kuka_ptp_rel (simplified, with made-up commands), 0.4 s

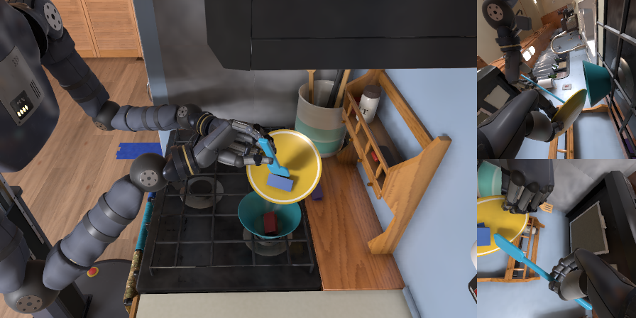R joints 13 10 -22 119 -15 -30 -36, 608 -115 288, 94 -30 -13, 33 82 47, 2, tips 15 37 125, 22 55 125, 4 54 125, -12 51 120, -27 50 109. L joints 11 13 -22 103 69 -23 -111, 601 33 166, 96 -17 -24, 6 91 -41, 0, tips 15 -40 124, 18 -54 125, 6 -52 124, -12 -52 119, -27 -51 109. Torso joints 826. Camera 545 -605 711, 1 75 -66, 100 -2 0

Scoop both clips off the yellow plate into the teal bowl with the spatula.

R: PTP_REL {A1 -0.05, A2 -0.53, A3 -0.30, A4 -0.33, A5 -0.71, A6 0.16, A7 0.14}
R: GRIP(0.0)
L: SET_thumb({thumb_x 0.0, thumb_y 1.0, thumb_z 0.7})
L: SET_index({index_x -0.9, index_y 2.5, index_z -1.4})
L: SET_ring({ring_x 0.0, ring_y -1.1, ring_z 0.3})
